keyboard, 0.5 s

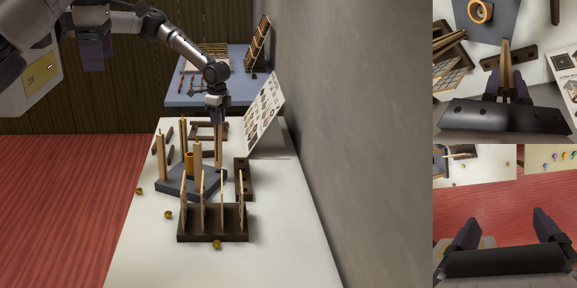R -240 211 809, 0 100 0, 7 0 -100, 94. L -4 593 1371, 0 100 0, 46 0 89, 22. Base. Camera 854, -1 45 89, 100 2 0

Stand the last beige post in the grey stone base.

L> f7 w1 x12
